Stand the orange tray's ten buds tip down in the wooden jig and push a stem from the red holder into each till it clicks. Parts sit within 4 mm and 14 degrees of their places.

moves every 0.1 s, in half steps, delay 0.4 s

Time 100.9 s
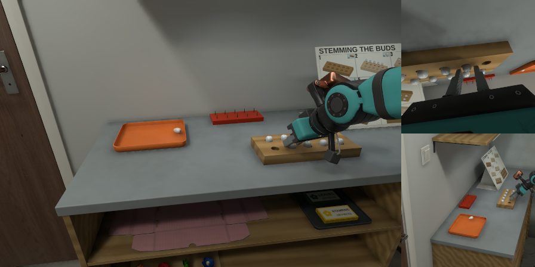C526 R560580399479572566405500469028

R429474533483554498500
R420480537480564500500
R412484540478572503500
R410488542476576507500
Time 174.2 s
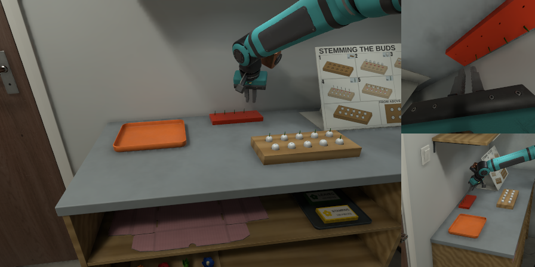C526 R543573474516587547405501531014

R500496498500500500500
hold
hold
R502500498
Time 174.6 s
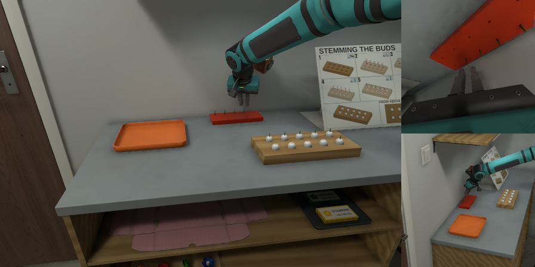C526 R540578479516586548405500531014

R502504498
R502510500
R502514500
R502518500
R502520498
R500516498
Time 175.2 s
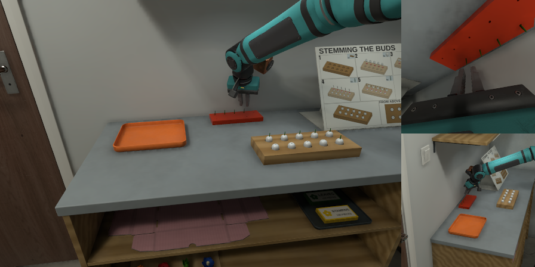C526 R540578479516586548405500531014

R500510498
hold
hold
R500498500500500500486
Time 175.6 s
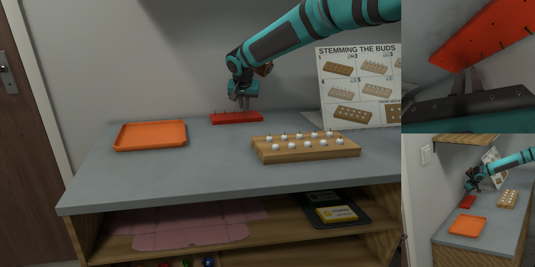C526 R540582479516586548405500531014

hold
hold
R500498498
hold
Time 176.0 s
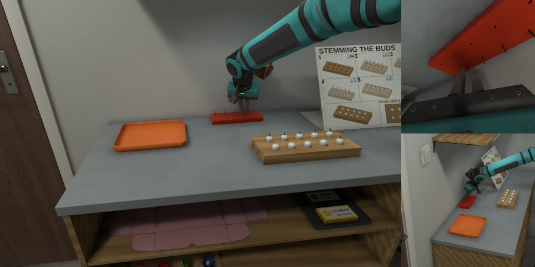C526 R540583479516586548405500531014

hold
R500490498
R500484498
R500474498
R502466496
R509452484
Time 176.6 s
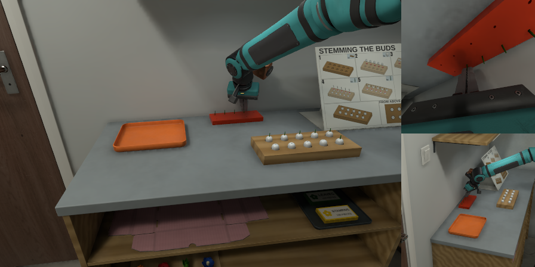C526 R540583479516586548405500531001

R519440467
R538434437
R553438412
R564448392
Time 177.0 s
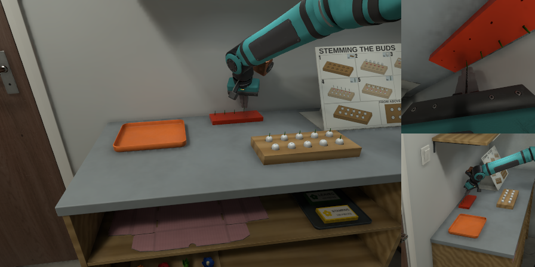C526 R540578478516587548405500531001

R566458384
R568470382
R571476381
R571484381
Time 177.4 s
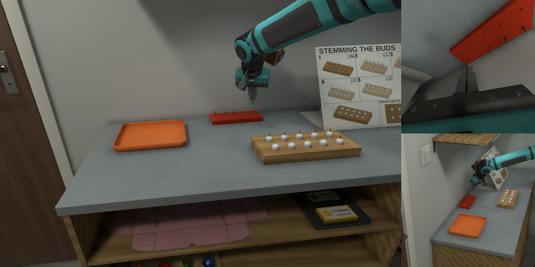C526 R547568467516586548405500531001

R571488379
R571494379
R571500379
R571508381
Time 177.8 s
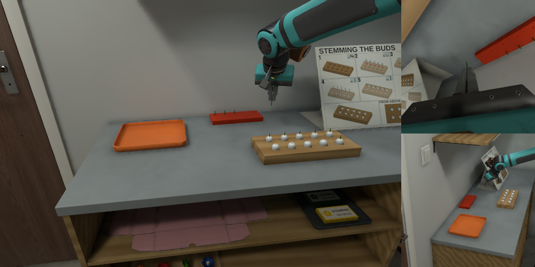C526 R560563446515586548405500531001

R569518383
R562530394
R552540410
R536542441
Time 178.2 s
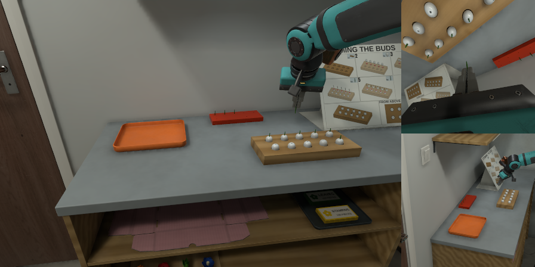C526 R572562424515586548405499531001

R519536467
R509522486
hold
hold
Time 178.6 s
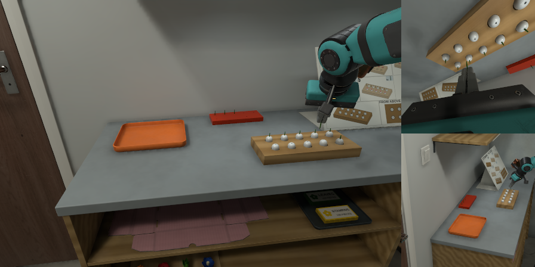C526 R583568406515586548405500531001

R500498498
hold
hold
R500502500
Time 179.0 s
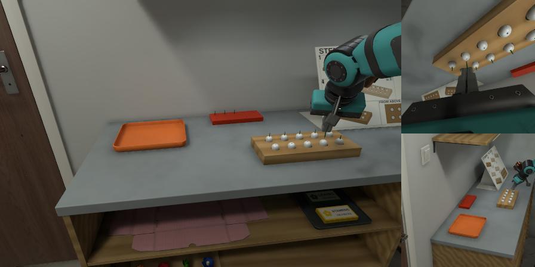C526 R585572403516586548405500531001

R498504502
R498508502
R500508500
R502510498
R502512498
R502512496
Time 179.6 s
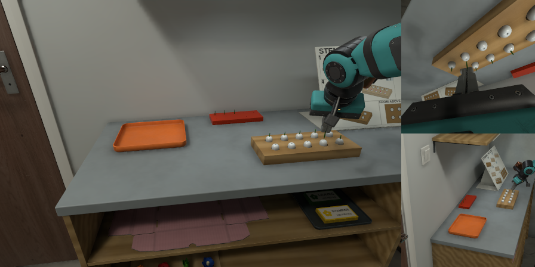C526 R585573404516586548405500531001

R502512496
R502512496
R502512498
R500512498
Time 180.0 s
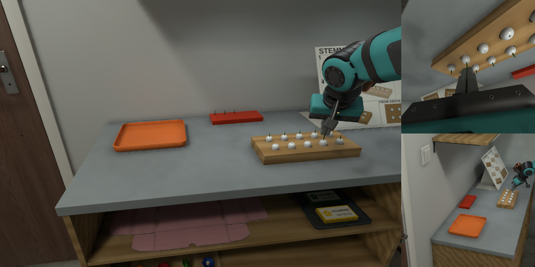C526 R585575404516587548405500531001

R500510498
R500508498
R500506498
hold
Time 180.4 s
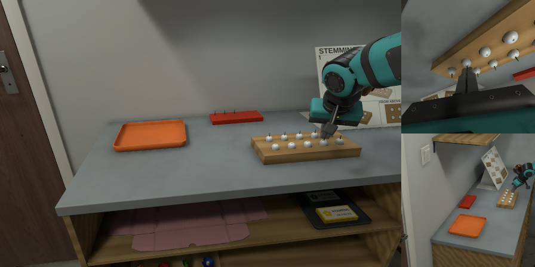C526 R585578403516586548405500531001

hold
R500500498
R500494498
R500490498
R500488498
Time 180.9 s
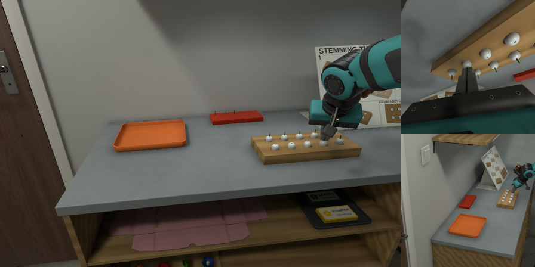C526 R585579403516586548405500531001

R502490498
hold
hold
hold
R500502498
